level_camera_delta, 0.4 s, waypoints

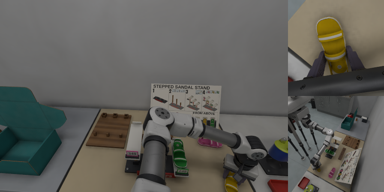R 397 656 308, 1 100 -1, -86 1 50, 46. Base. Camera 671, 0 56 83, 100 0 0

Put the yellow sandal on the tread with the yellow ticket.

R472415507500491501499
